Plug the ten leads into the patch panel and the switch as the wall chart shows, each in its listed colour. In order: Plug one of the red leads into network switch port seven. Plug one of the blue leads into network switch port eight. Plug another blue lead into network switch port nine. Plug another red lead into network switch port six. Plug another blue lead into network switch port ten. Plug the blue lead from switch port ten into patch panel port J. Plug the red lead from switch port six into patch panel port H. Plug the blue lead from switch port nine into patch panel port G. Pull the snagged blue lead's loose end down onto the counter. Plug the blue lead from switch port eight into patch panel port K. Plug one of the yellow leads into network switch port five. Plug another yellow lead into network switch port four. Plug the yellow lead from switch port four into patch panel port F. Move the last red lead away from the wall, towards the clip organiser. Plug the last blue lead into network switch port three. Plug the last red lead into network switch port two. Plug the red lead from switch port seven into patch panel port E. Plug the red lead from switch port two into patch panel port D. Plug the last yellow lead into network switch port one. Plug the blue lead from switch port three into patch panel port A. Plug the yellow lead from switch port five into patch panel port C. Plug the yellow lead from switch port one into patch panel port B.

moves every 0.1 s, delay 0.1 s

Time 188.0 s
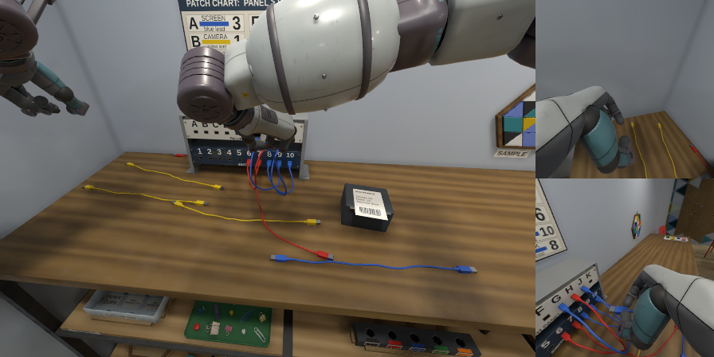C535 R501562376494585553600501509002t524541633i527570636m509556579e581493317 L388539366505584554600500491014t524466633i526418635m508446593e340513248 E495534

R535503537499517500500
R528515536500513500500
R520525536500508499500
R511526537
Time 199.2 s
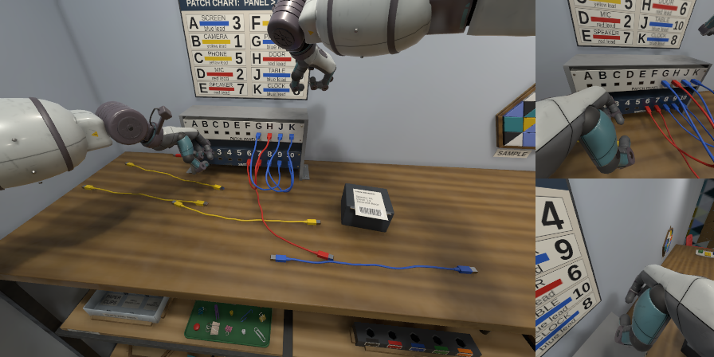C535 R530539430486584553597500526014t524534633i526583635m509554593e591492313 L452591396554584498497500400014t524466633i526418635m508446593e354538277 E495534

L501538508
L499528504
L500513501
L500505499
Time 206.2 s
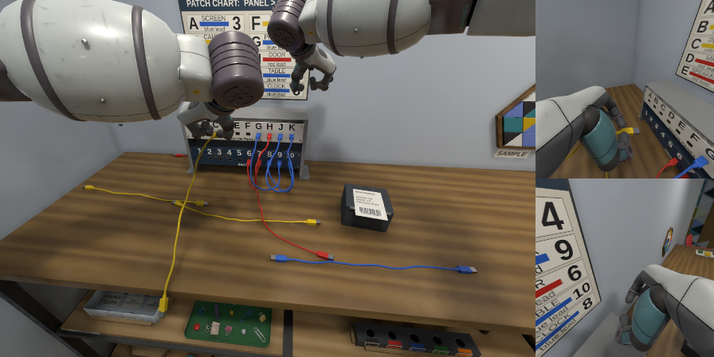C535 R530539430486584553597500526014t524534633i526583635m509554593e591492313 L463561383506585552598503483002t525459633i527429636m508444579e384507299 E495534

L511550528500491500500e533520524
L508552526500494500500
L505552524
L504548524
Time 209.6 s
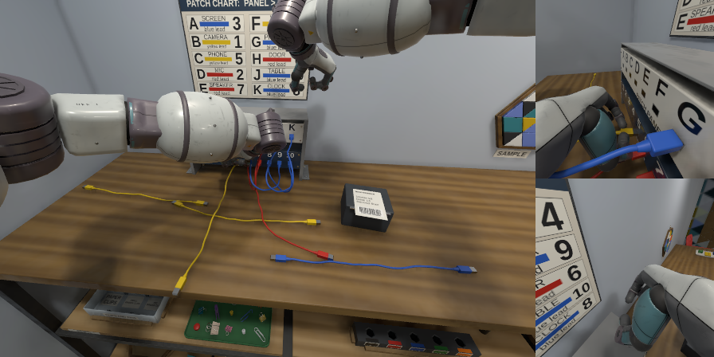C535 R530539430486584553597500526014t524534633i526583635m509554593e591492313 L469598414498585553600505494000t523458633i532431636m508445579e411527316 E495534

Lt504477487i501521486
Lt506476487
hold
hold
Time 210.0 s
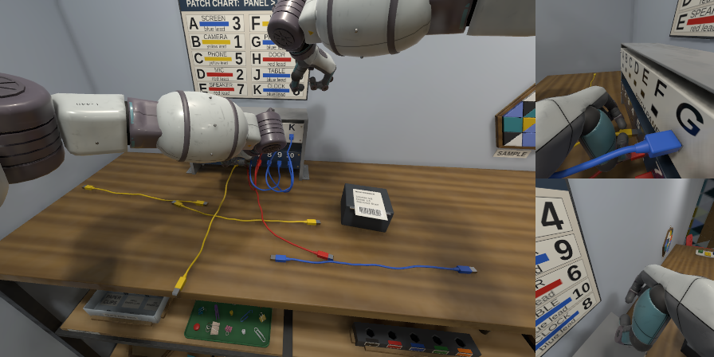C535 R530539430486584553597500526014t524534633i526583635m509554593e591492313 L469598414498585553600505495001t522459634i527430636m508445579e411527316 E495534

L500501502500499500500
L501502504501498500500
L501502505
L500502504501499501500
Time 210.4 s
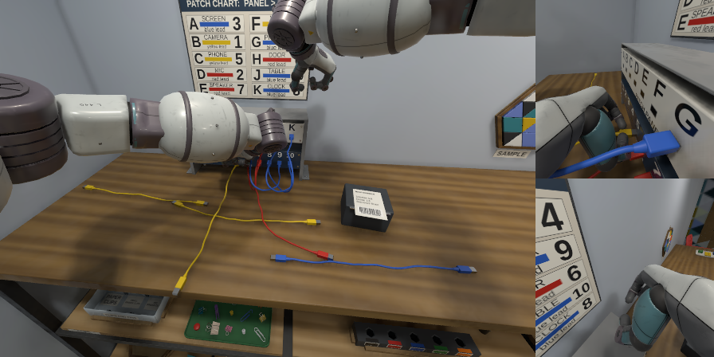C535 R530539430486584553597500526014t524534633i526583635m509554593e591492314 L469598415497585553600505496001t521459634i527430637m508445579e413528317 E495534

hold
L500502503500499500500
hold
hold
L500502506499498501500
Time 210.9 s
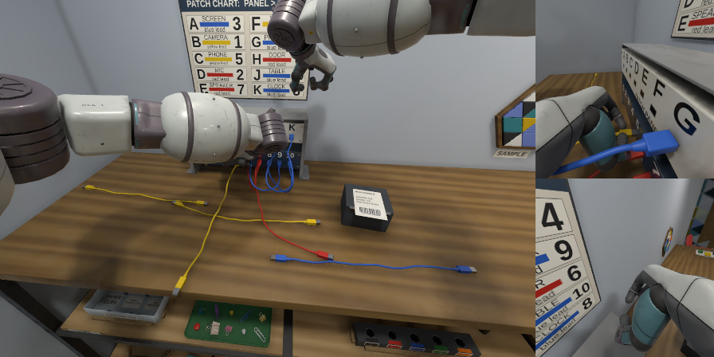C535 R530539430486584553597500526014t524534633i526583635m509554593e591492314 L469598415497584554600506497001t521458634i527430637m508445579e413528317 E495534

L501502508498497502500
L501502508
hold
L500504506500498500500
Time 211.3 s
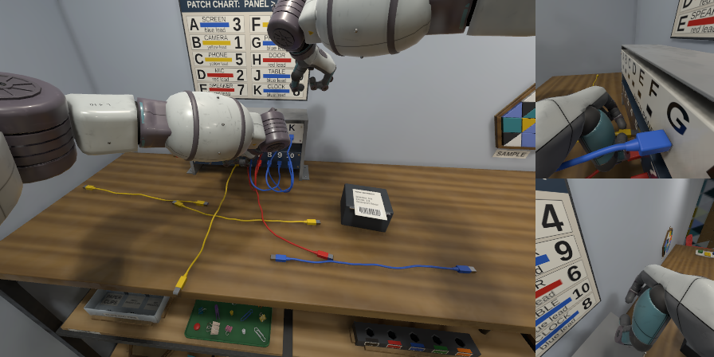C534 R530539430486584553597500526014t524534633i526583635m509554593e591492314 L469598416495585552600507498000t520458634i527430637m508445579e415528318 E495534

R500502502
hold
hold
hold
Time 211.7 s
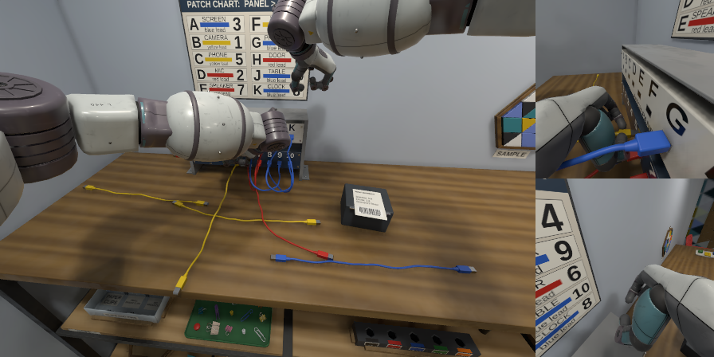C534 R530539430486584553597500526014t524534633i526583635m509554593e591492314 L469598416495585552600507499000t520458634i527430637m508445579e415528318 E495534

L500504508500498501500
L501505510500497501500
L501505510
hold
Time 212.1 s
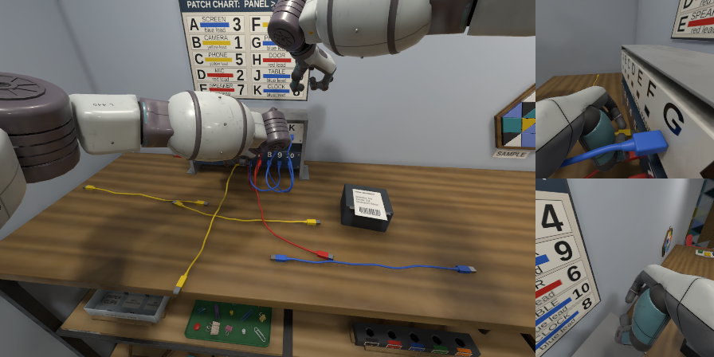C534 R530539430486584553597500526014t524534633i526583635m509554593e591492314 L469598417493585552600507501000t519458633i527430637m508445579e417528319 E495534

hold
hold
hold
L499503498
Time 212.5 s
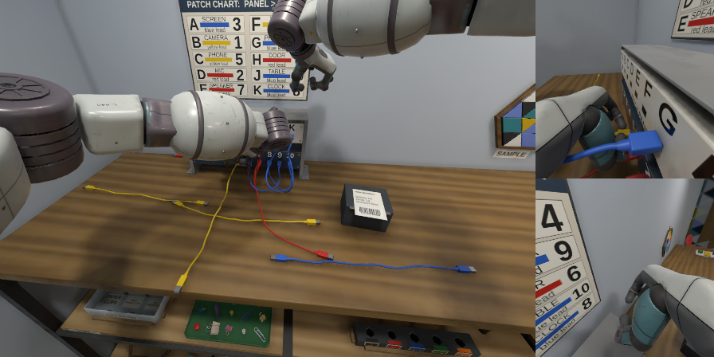C534 R530539430486584553597500526014t524534633i526583635m509554593e591492314 L470598417493585552600507501000t518458633i527430637m508445579e417528319 E495534

L498501490
L498501490
L499500494500499501500
Lt506478489i504521486
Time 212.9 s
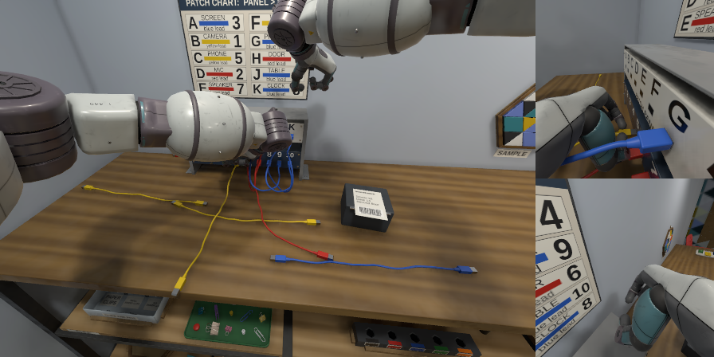C535 R530540430486584552597500526014t524534633i526583635m509554593e591492313 L469598413493585552600507501000t520458634i527430637m508445579e415527317 E495534

Lt506480490i504520488
Lt505484492i503516490m500499498
Lt505488495i502513493
Lm500499499
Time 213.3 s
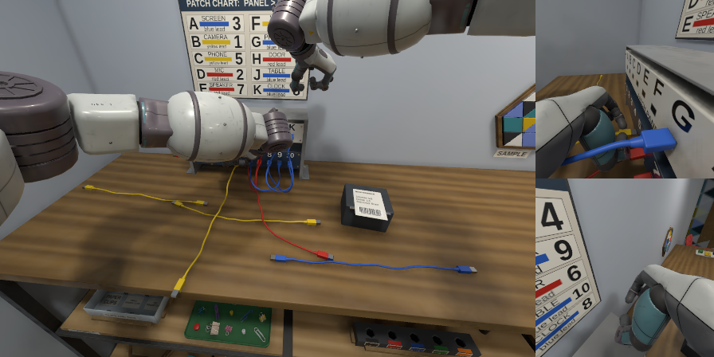C535 R530539430486584553597500526014t524534633i526583635m509554593e591492313 L469598413492585552600508502000t521458634i527430637m508444578e416528318 E495534

Lm500500501
hold
L500500501500501501500
L500500501499503502500
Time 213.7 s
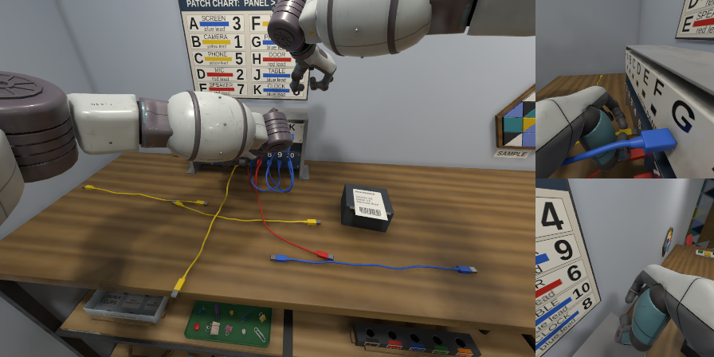C535 R530539430486584553597500526014t524534633i526583635m509554593e591492313 L469598413492585552600508502001t522458634i529430637m508444578e416528318 E495534

L500500503499503502500
L500500505
L500501506
Lt504486494i501513492
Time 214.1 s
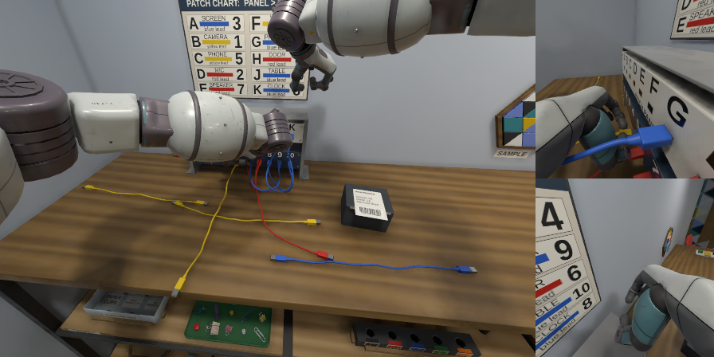C535 R530539430486584553597500526014t524534633i526583635m509554593e591492313 L469598414492585552599510499000t522458634i529431637m508444578e416527318 E495534

Lt504484492i501515490
Lt505482491i502517489
Lt505480490i501519487
Lt506479489i499520486
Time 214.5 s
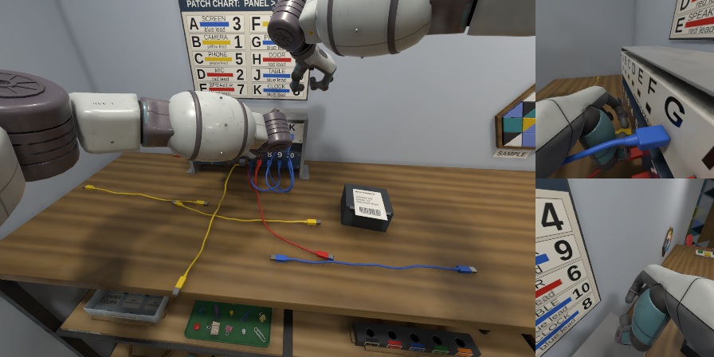C535 R530539430486584553597500526014t524534633i526583635m509554593e591492313 L469598415492585552599510498000t521457633i532431637m508444578e416527318 E495534

Lt508476487i504524483
hold
hold
L500502503501499500500
L500503505501498499500
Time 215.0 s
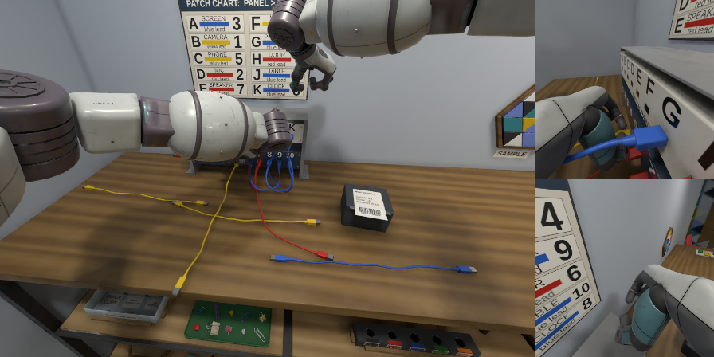C535 R530539430486584553597500526014t524534633i526583635m509554593e591492313 L469597415492585552599510498000t519457634i527430638m508444578e416527318 E495534

hold
L499503505
hold
hold
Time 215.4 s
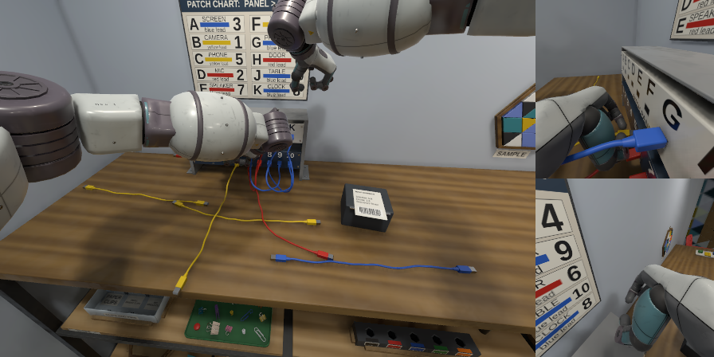C534 R530539430486584553597500526014t524534633i526583635m509554593e591492314 L469597416492585552600509499000t519457633i527430638m508444578e417528318 E495534

hold
L499504508502500499500
L499505510503501498500
L499505509502501498500
L499505508501500499500
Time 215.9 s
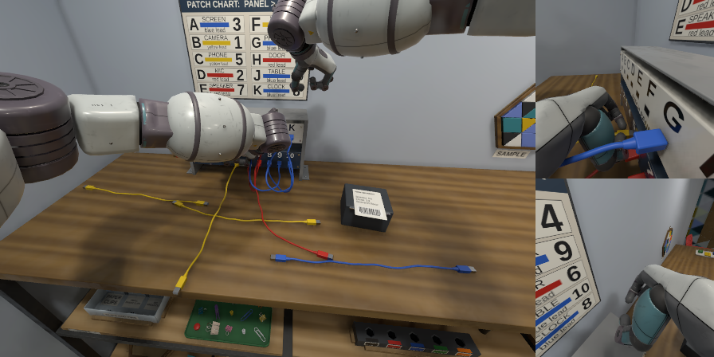C534 R530539430486584553597500526014t524534633i526583635m509554593e591492314 L469598417495584555600508498000t518457633i527430638m508444578e416528318 E495534

hold
hold
hold
hold
hold
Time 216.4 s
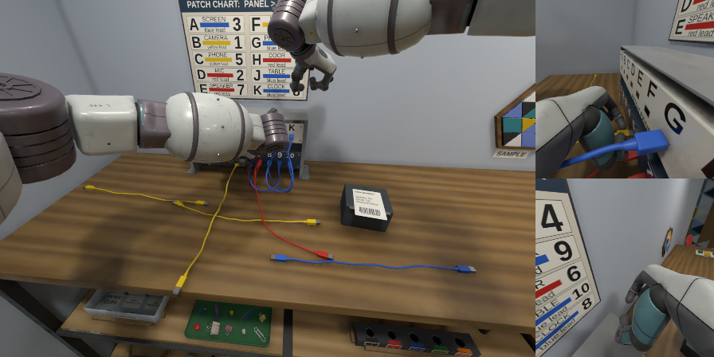C534 R530539430486584553597500526014t524534633i526583635m509554593e591492314 L470598417496583555600507497000t517457633i527430638m508444578e415528318 E495534

L500504509498497500500
L500504511497496500500
L500505510497496500500
hold
hold
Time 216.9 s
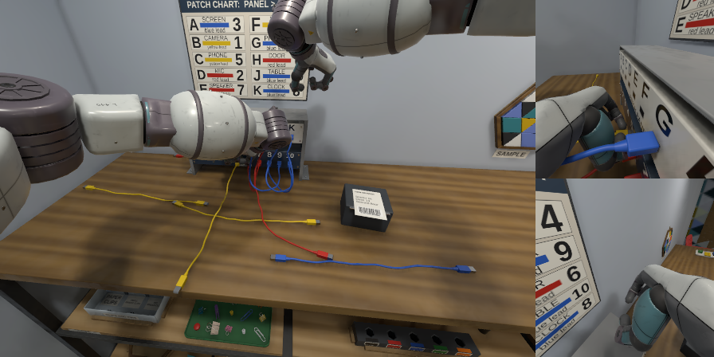C534 R530539430486584553597500526014t524534633i526583635m509554593e591492314 L470597418494585552600507500000t517457633i527430638m508444578e417528319 E495534

hold
hold
L498503497
L498501489
L499501488500500501500
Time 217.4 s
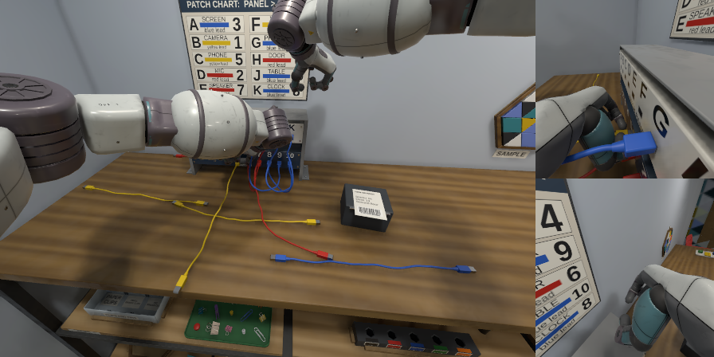C534 R530539430486584553597500526014t524534633i526583635m509554593e591492314 L470597417494585552600507501000t518457633i527430638m508444578e417528318 E495534

hold
L500499498t508478488i505523484
Lt507481491i504520487m500500499
Lt506485494i503516490
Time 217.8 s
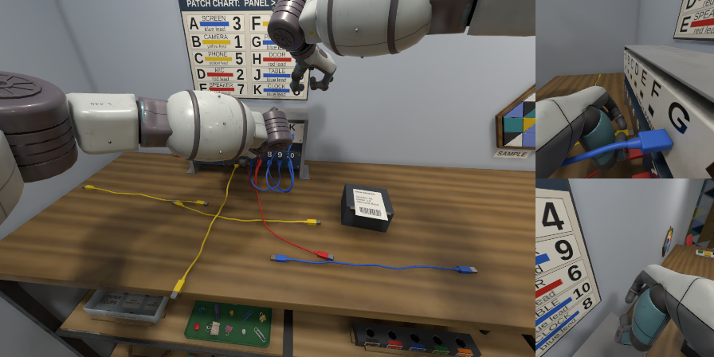C535 R530539430486584553597500526014t524534633i526583635m509554593e591492313 L470597414493585552600507501000t519457633i527430638m508444578e416528318 E495534

Lt506488495i502514492
Li501514491
Lm500500501
hold
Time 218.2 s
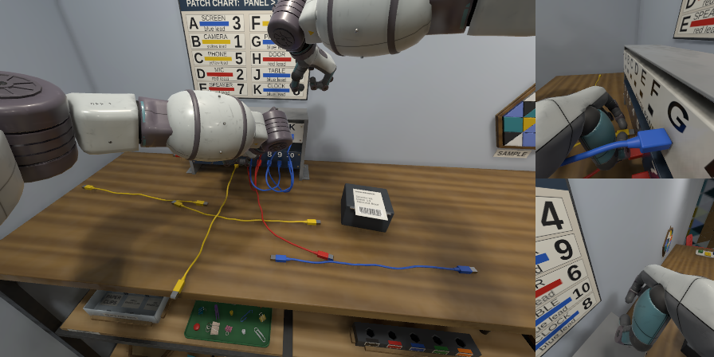C535 R530539430486584553597500526014t524534633i526583635m509554593e591492313 L470597414493585552600507501000t521457634i527430639m508444577e416527317 E495534

L500500498
L499500490
L498497481
L496485473
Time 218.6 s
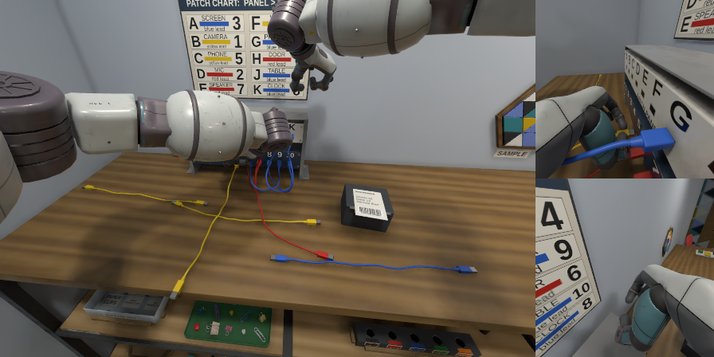C535 R530539430486584553597500526014t524534633i526583635m509554593e591492313 L469597412493585552600507501000t521457634i528430638m508444578e415527317 E495534

L496471471t504485493i502516490
L497458473t505483491i503518488e489462489
L498452478t504481490i502519487e494452487
L498447481499501500500t504479489i500521485e491456485
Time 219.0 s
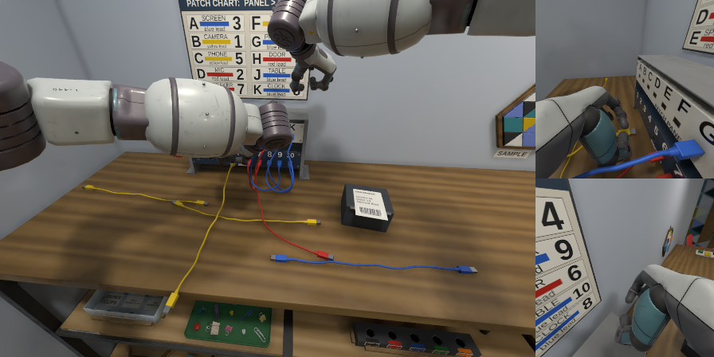C535 R530539430486584553597500526014t524534633i526583635m509554593e591492313 L468588401493585553600507501000t523457634i531430638m508444578e408519314 E495534

L498449482499503500500t506476487i504524483e486466484
L496455482499509500500t507475486
L496465483499514499500
L495482486500518499500
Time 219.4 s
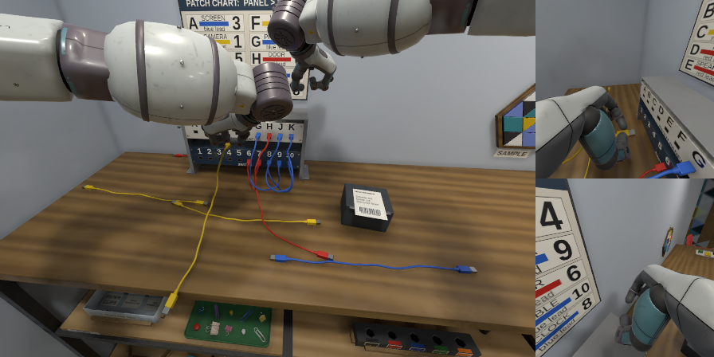C535 R530539430486584553597500526014t524534633i526583635m509554593e591492313 L468567394497585553600507495000t521457634i528430638m508444578e402504307 E495534

L496494489500519498500
L496501492500520498500e463509482
L496501493500520498500e463513482
L496503492500519498500e465511481
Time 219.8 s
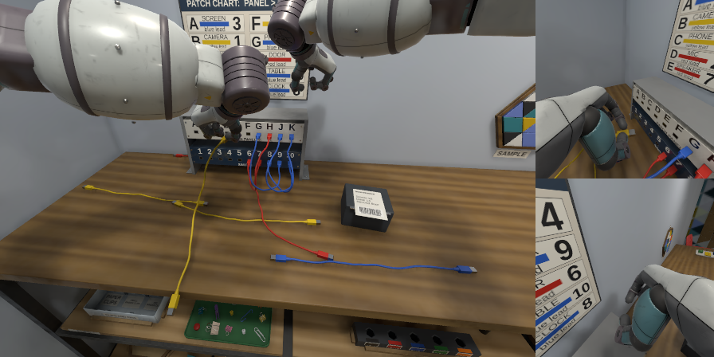C535 R530539430486584553597500526014t524534633i526583635m509554593e591492313 L467563389512585551595505470000t521457634i528430638m508444578e388502299 E495534

L496502491500519498500
L497503492500520498500
L496503492500520498500
L496503493500520498500
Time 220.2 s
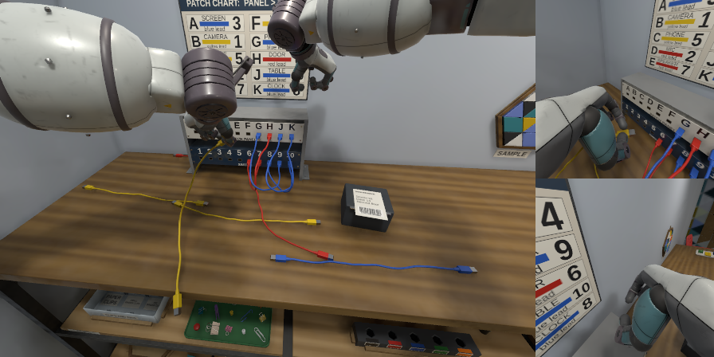C535 R530539430486584553597500526014t524534633i526583635m509554593e591492313 L466564386527585546584503445000t521457634i528430638m508444578e375506292 E495534

L497506494500520498500
L497516497500519498500e476516482
L498528501500518498500e481519487
L499541508500513498500e490524497
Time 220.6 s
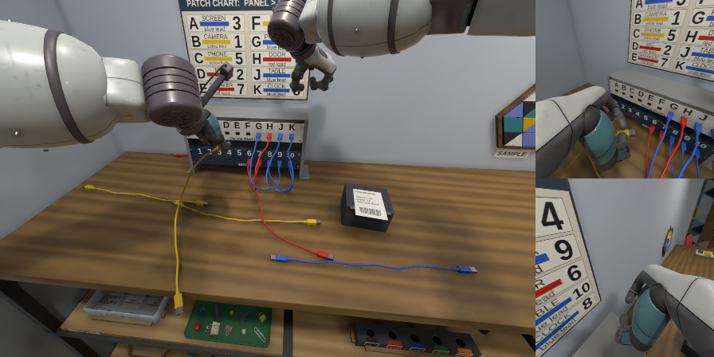C535 R530539430486584553597500526014t524534633i526583635m509554593e591492313 L466567383539585536566501425000t521457634i528430638m508444578e364511284 E495534

L500551514500507499500e497528506
Re500500500 L501556516500503499500e503529512
Re500499500 L502555517e507528514
L502555516e509530515
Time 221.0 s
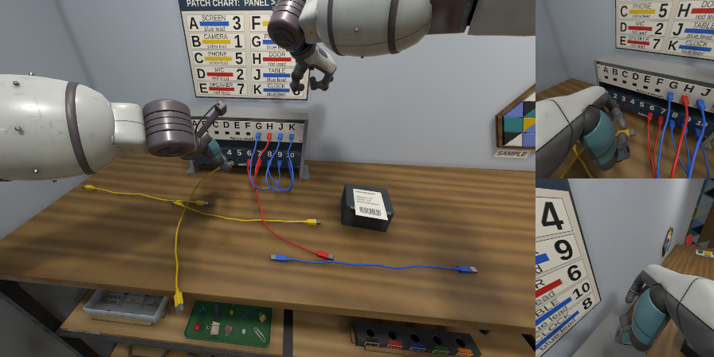C535 R530539430486584553597500526014t524534633i526583635m509554593e591492313 L466586387544584530556500417000t521457634i528430638m508444578e362521285 E495534

L501555516e509529514
L501552514
L501546511
L500537506
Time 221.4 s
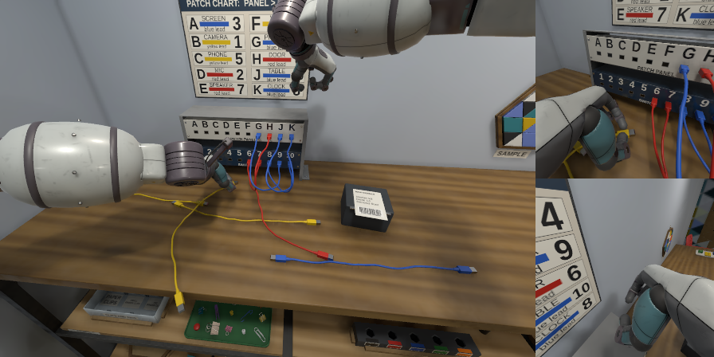C535 R530539430486584553597500526014t524534633i526583635m509554593e591492313 L466607393545584530555500416000t521457634i528430638m508444578e366532290 E495534

L500526502
L500513500t506479489i504521485
Lt505483492i503517489m500500499
Lt505482491i503519488
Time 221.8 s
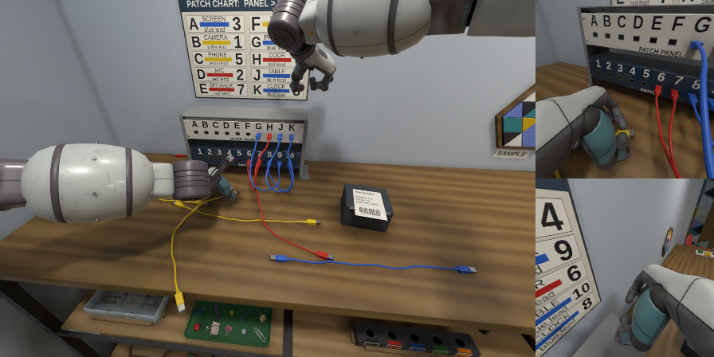C534 R530539430486584553597500526014t524534633i526583635m509554593e591492314 L467617395545584531555501417000t521457634i527430638m508444578e367539293 E495534

L499509500t506480490i505522486m501500500
Lt504484493i504516490m500500501
Lt501495498i501505497
Lt499500500i500499500m499500500
